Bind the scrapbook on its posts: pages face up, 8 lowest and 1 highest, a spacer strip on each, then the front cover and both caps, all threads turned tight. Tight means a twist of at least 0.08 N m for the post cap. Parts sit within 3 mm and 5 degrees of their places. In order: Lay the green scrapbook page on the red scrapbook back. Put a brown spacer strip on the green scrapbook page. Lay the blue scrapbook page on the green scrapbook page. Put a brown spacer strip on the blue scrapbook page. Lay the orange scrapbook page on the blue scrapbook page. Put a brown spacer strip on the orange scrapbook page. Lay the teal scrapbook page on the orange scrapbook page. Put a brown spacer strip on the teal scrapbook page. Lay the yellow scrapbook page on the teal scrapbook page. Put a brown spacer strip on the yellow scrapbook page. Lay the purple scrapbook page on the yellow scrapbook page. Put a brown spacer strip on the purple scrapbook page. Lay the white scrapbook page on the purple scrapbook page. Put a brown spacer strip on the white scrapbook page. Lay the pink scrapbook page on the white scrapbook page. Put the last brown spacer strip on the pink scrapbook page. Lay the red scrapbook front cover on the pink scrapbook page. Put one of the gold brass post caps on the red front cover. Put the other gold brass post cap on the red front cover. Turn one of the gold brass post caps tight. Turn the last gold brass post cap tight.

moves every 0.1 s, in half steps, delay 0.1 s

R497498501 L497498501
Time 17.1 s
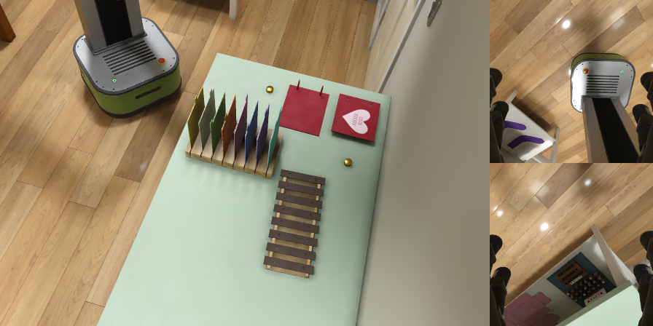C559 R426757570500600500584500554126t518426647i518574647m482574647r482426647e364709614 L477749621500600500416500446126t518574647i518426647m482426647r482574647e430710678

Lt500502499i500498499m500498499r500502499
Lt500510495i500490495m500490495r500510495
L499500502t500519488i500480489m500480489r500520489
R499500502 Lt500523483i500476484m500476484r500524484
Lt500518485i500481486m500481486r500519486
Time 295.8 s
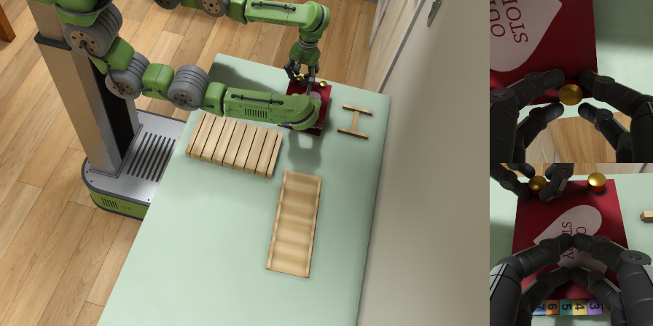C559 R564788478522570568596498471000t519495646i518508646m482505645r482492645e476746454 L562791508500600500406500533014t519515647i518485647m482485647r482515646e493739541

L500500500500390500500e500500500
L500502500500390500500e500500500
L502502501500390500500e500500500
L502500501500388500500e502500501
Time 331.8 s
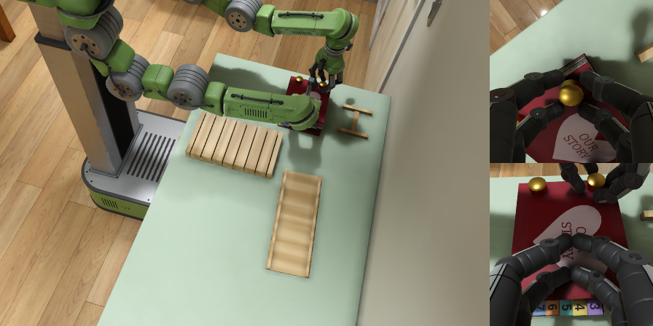C559 R564788478522570568596498471000t519495646i518508646m482505645r482492644e476745454 L581791502499600500568501427014t518515647i518485647m482486647r482515646e513746533

L500502500500392500500
L500502500500390500500
L500502500502390501500
L500500500502388501500
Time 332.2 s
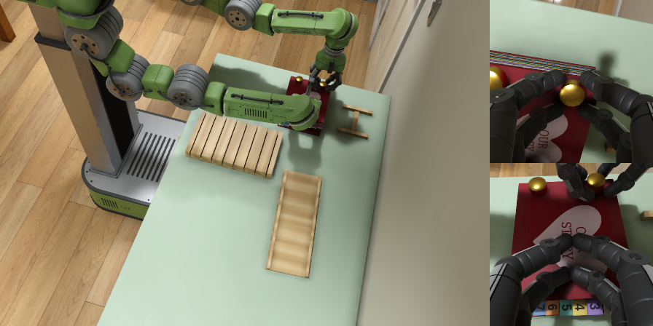C559 R564788478522570568596498471000t519495646i518508646m482505645r482492644e476745454 L581791502499600500600501498014t518515647i518485647m482485646r482515646e513745533

L500500500500390500500
Rr500503500 L499500502500390500500
L500500500500390500500
L500502500502390501500
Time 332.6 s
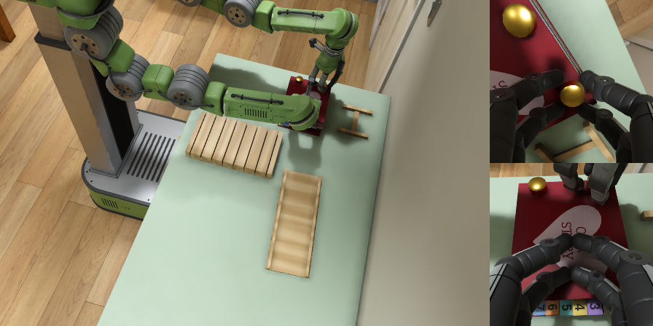C559 R564788478522570568596498471000t519495646i518508646m482505645r482492644e476745454 L581791502499600500568501573014t518515647i518485647m482485646r482515646e512742533

L500500500502390501500
L500498500500390500500
L500500500500390500500
L502502501500388500500
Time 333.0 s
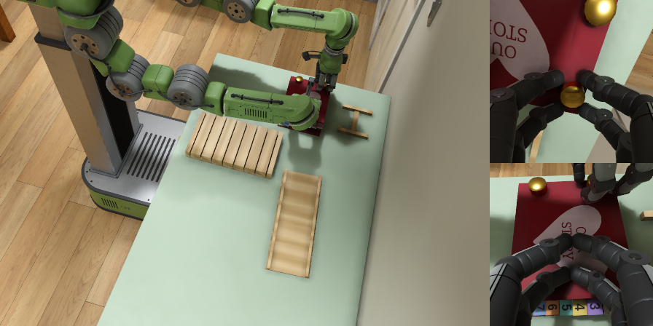C559 R564788478522570568596498471000t519495646i518508646m482506645r482492644e476745454 L581791502499600500492500600014t518515647i518485647m482485646r482515646e512738534

L500502500500390500500
L499502502500390500500
L500500500502390501500
Rm500497500 L500500500502390501500
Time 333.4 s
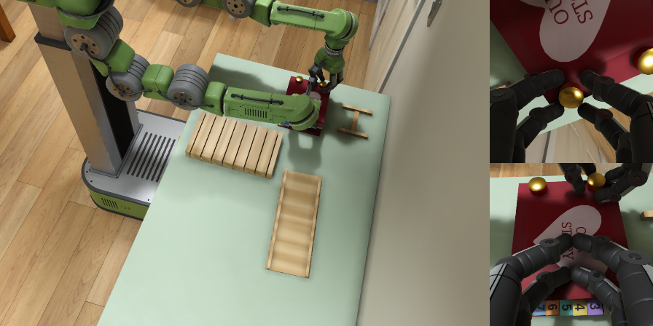C559 R564788478522570568596498471000t519495646i518508646m482506645r482492644e476745454 L581791502499600500421500561014t518515647i518485647m482485646r482515646e511733534

L500500500501390498500
L500500500501390498500
L500500500500390500500
L502500501500388500500
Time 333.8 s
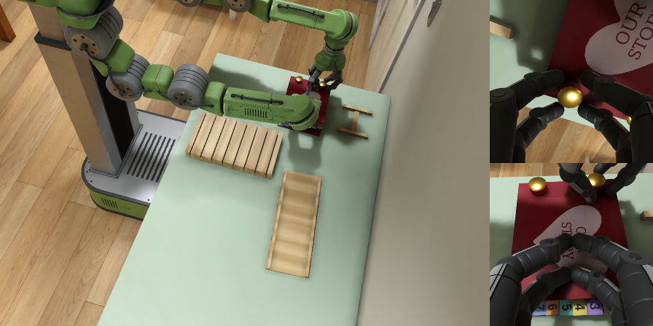C559 R564788478522570568596498471000t519495646i518508646m482506645r482492644e476745454 L581791502500600500402500482014t518515647i518485647m482485646r482515646e511728534

L502500501500390500500
L500502500500390500500
L500500500500388500500
L500500500500400500500
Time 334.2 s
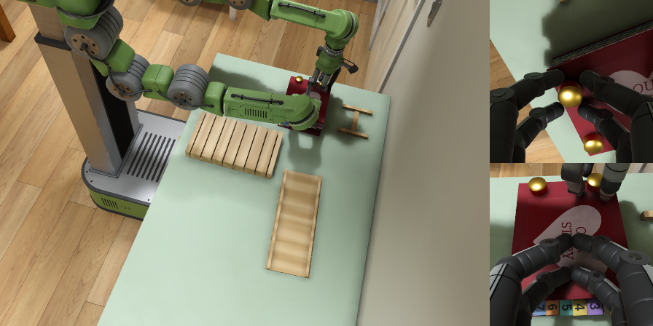C559 R564788478522570568596498471000t519495646i518508646m482505645r482492644e476745454 L581791502500600500448500415014t518515647i518485647m482485646r482515646e511725534

L500500500500442500500
L500502500500480500500
hold
hold
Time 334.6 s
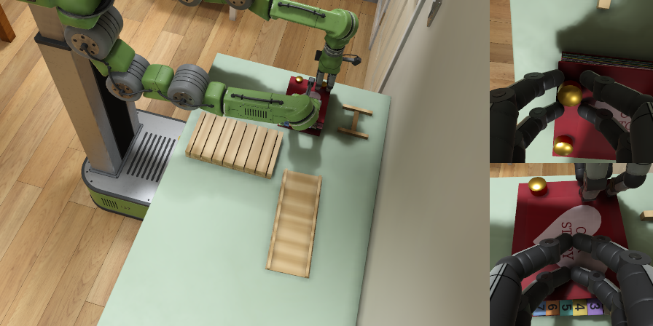C559 R564788478522570568596498471000t519495646i518508646m482505645r482492644e476745454 L581791502500600500482500402014t518515647i518485647m482485646r482515646e511725534

Lt500496500i500503500m500503500r500497500
Lt500494500i500505500m500505500r500496500
Lt500494500r500496500
Lt500494500i500505500m500505500r500496500
Lt500494500i500505500m500505500r500496500
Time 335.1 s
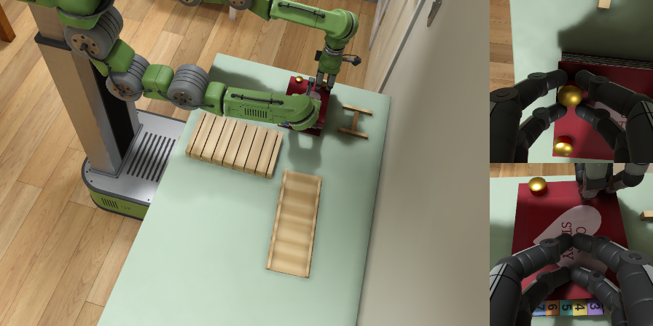C559 R564788478522570568596498471000t519495646i518508646m482505645r482492644e476745454 L581791502500600500482500402005t518510647i518489647m482489647r482512646e511726534

Li500505500m500505500r500496500
Li500505500m500505500r500495500
Lt500498499i500502499m500502499r500499500
Lt500488494i500516492m500515492r500486493
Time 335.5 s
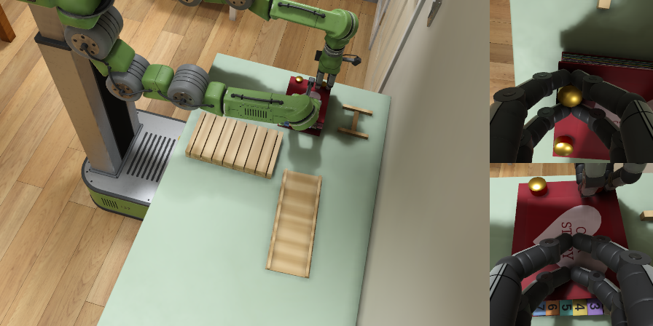C559 R564788478522570568596498471000t519495646i518508646m482505645r482492644e476745454 L581791502500600500482500402000t518506648i518492648m482493647r482507647e511726534

Lt500479488i500528483m500528483r500474484
Re500508500 L500500500500510500500t500474483i500536475m500535476r500467477e501514498
L500500500500550500500
L500500500500590500500t500478487i500531480m500529481r500472482
L500500500501608498500t500482490i500528484m500525485r500475486
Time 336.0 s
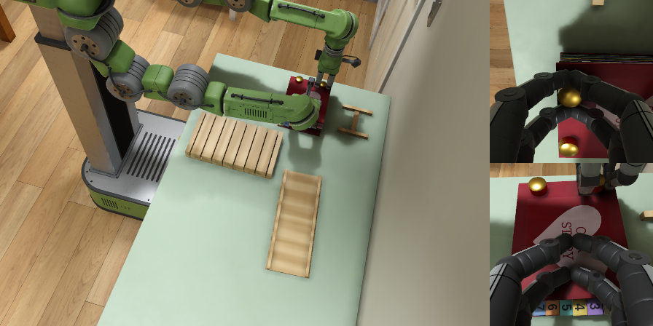C559 R564788478522570568596498471000t519495646i518508646m482505645r482492644e476745454 L581791502500600500466500406000t519503646i518494646m482496646r482505645e511728534

L500500500501610498500t500479488i500531481m500528482r500472483
L500500500500610500500t500477486i500534478m500531479r500469480
L500500500499610502500t500476484i500535476m500533477r500468478
L500500500500610500500
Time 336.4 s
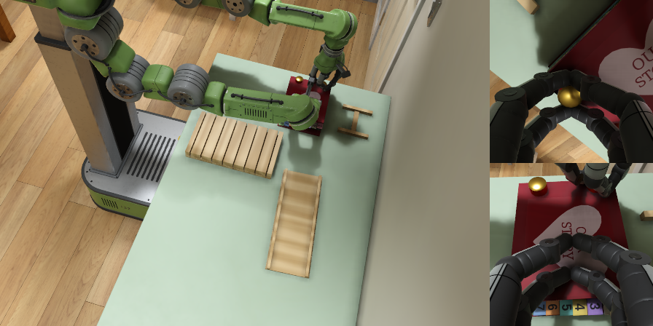C559 R564788478522570567596498471000t519495646i518508646m482505645r482492645e476744454 L581791502501600500408501461000t519503646i518494646m482496646r482505645e510732534

L500500500498610499500
L501500498498612499500t500476485
L501500498500610500500
L501500498500610500500
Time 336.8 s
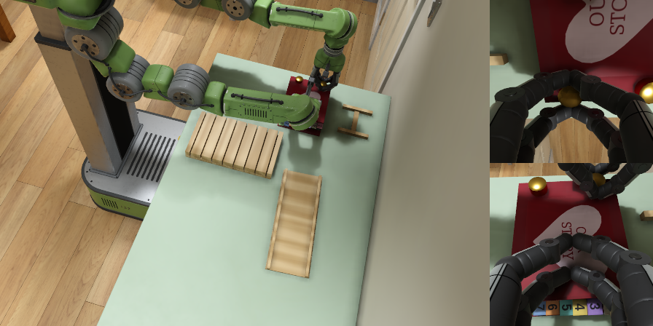C559 R564788478522571567596498471000t519495646i518508646m482505645r482492645e476744454 L581791503501600499409501542000t519503646i518494646m482496646r482506645e510736534

L501500498500612500500
L499500497500610500500
L499500497500610500500
L499500497500610500500
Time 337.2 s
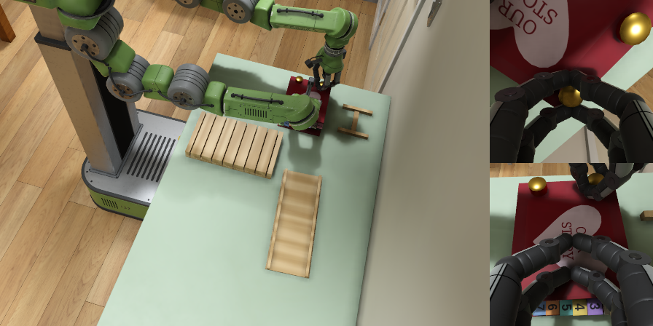C559 R564788478522571567596498471000t519495646i518508646m482505645r482492645e476744454 L581791503500600499470501595000t519503646i518494646m482496646r482506645e511739534

L498500499500610500500
L500500500500612500500r500469479
L500500500500610500500m500531478
L500500500500610500500
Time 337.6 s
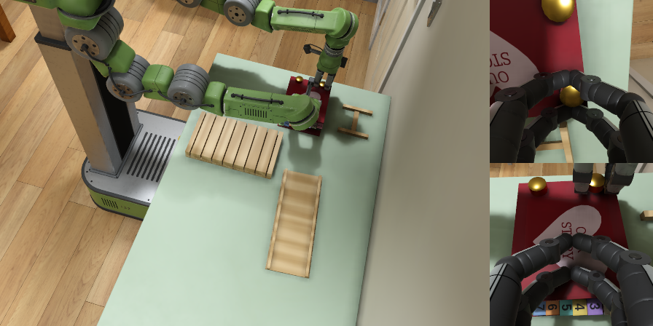C559 R564788478522570567596499471000t519495646i518508646m482505645r482492645e476744454 L581791502499600499551501586000t519503646i518494646m482497645r482505645e512741534

L500500500500610500500
L500500500500610500500
L500500500500612500500
L500500500500612500500
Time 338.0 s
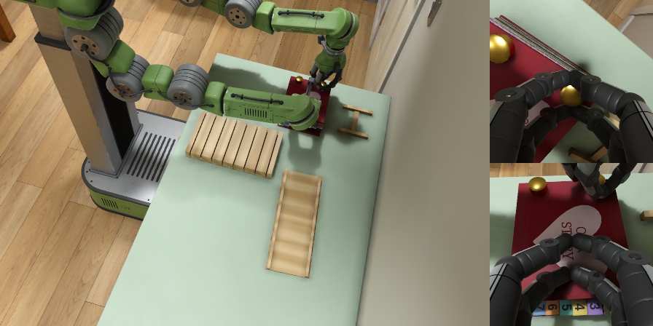C559 R564788478522570567596498471000t519495646i518508646m482505645r482492645e476744454 L581791502499600500598501520000t519503646i518494646m482496645r482506645e513743533

L500500500498610499500
L500500500498610499500
L501500498500600500500t499477485i500534477m500531478r500469479
L501500498500560500500t499486491i500524485m500521486r500478487
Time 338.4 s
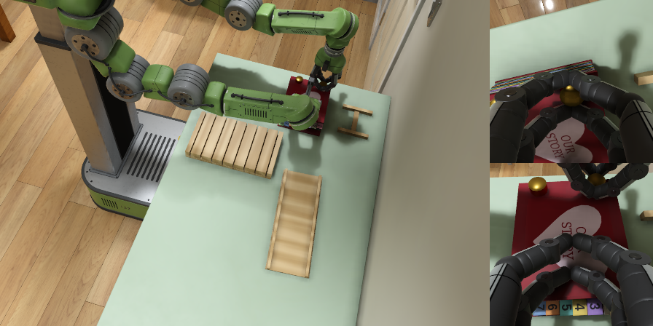C559 R564788478522571567596498471000t519495646i518508646m482505645r482492645e476744454 L581791503499600500580501441000t519503646i518494646m482496645r482506645e513745533

Lt499501498i500505496m500503497r500496497
Lt500511501i500493500m500491501r500509501
Lt500511501i500491501m500490501r500509501
hold
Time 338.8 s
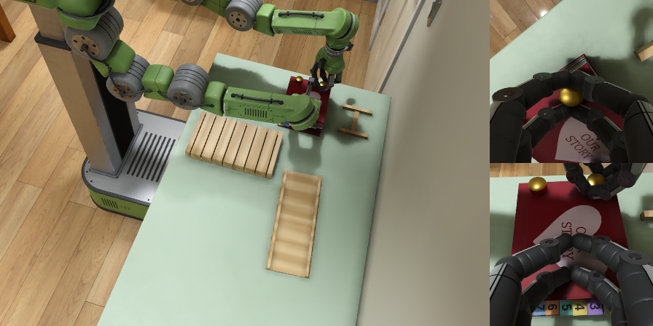C559 R564788478522571567596498471000t519495646i518508646m482505645r482492645e476744454 L581791502499600500562501421000t518507645i518493645m482493645r482507645e513745533

Lr500504501
hold
L499500502500490500500
L499500502500452500500
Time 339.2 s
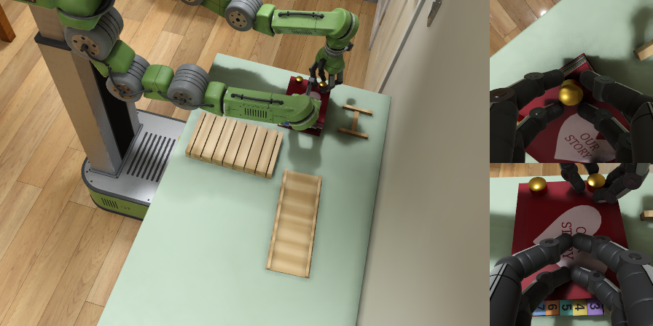C559 R564788478522570568596498471000t519495646i518508646m482505645r482492645e476744454 L581791502499600500562501422014t519515647i518485647m482485646r482514646e513745533

L500502500500412500500
L500502500502396501500
L500500500502392501500
L500500500500392500500
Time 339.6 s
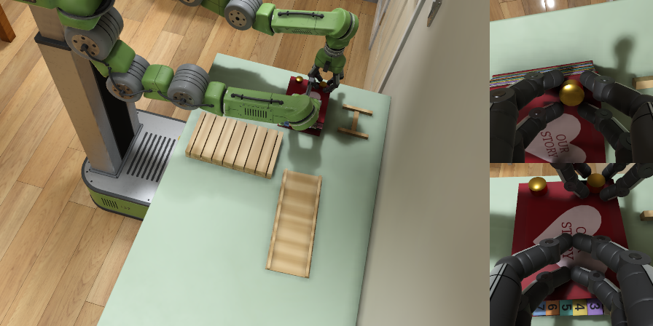C559 R564788478522570568596498471000t519495646i518508646m482505645r482492645e476744454 L581791502499600500594501466015t519515647i518485647m482485646r482515647e513744533

L500500500500394500500
L502500501500394500500
L500502500499392502500
L499500502499392502500
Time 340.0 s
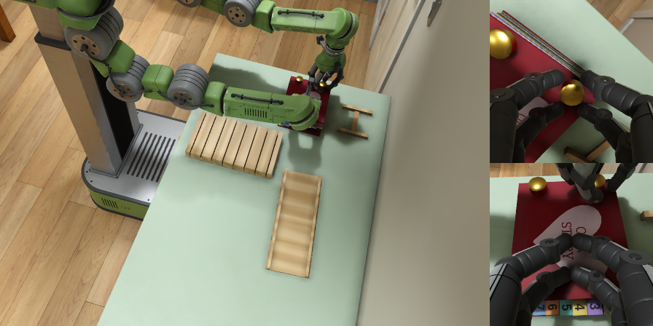C559 R564788478522570568596498471000t519495646i518508646m482505645r482492645e476744454 L581791502499600499590501544015t519515647i518485647m482485646r482515647e512741534

L500500500500394500500
L500500500502394501500
L500502500502392501500
L500500500500392500500
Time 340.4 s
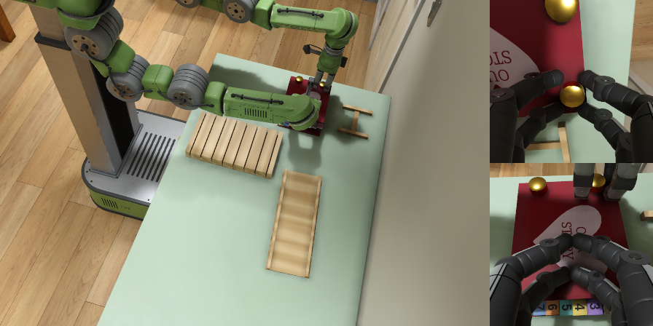C559 R564788478522570567596498471000t519495646i518508646m482505645r482492645e476744454 L581791502499600499529501596015t519515647i518485647m482485646r482515647e511738534

L500500500500392500500
L502500501500394500500
L500500500500394500500
L499500502500394500500
